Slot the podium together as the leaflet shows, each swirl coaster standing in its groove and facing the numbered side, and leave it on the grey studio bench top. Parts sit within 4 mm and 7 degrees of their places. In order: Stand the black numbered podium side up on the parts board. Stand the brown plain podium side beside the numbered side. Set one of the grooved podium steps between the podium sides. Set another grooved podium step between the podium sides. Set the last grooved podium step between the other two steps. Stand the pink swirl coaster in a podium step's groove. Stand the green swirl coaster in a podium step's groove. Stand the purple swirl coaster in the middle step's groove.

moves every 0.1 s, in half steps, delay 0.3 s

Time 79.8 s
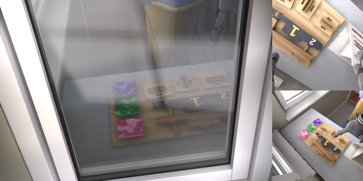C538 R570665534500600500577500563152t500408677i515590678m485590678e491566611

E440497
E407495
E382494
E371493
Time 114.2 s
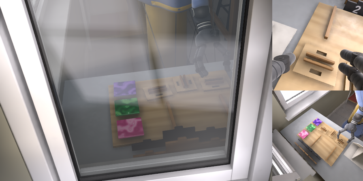C538 R564721558516574435407489465092t500442677i515556678m485556678e477574609

R496508480500502502500
R496516484
R499520492
R498522500
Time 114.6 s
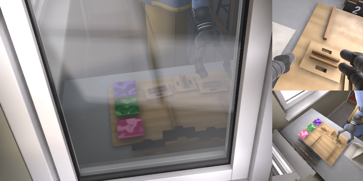C538 R564722556515574435407489465092t500442677i515556678m485556678e477574609

R498520502
R500516502
hold
Rm500496500
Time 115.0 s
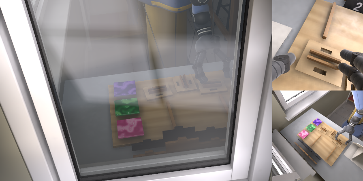C538 R563727554515575435407488465092t500442677i515556678m485557678e478577607

hold
R500496504
Rm500498500
R500496504500502500500
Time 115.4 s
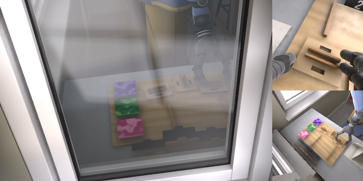C538 R563729554515574435407488466092t500442677i515556678m485558678e479579605

R500490504
R502480502
R500468500
R497462494500502500500
